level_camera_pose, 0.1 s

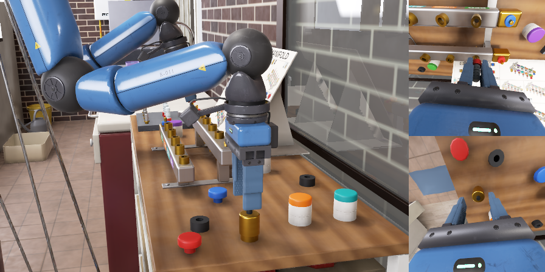R 62 282 712, 0 100 0, -18 0 98, 52. L -42 209 1246, 26 97 1, -2 0 100, 20. Base. Camera 1261, -1 25 97, 100 2 0
R515571428500600500482500598052 L489552561526597501498500600020 B500500500

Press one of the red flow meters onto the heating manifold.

R515570428 L493552549526597500499500600000
